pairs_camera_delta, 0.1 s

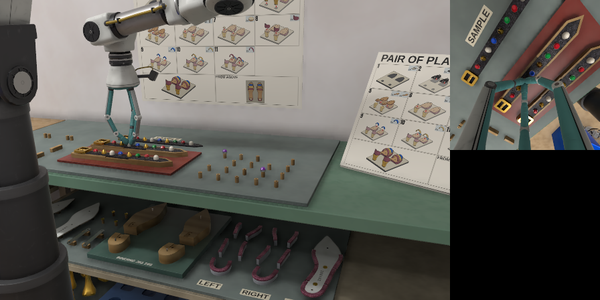R -263 -28 1159, 3 95 31, -22 31 -93, 0, tips 0 -7 201, 7 2 201, -5 1 200. Base. Camera 361, -3 -95 -30

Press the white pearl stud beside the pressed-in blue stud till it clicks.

position x=-12 y=-17 z=+1 rotation rx=-0.4 ry=+0.1 rz=+0.1 grip=+11 thumb thumb_x=+0 thumb_y=+4 thumb_z=+0 index index_x=-20 index_y=-10 index_z=-8 middle middle_x=+16 middle_y=-15 middle_z=-8 | base forward=+0 left=+0 turn_left=+0.0
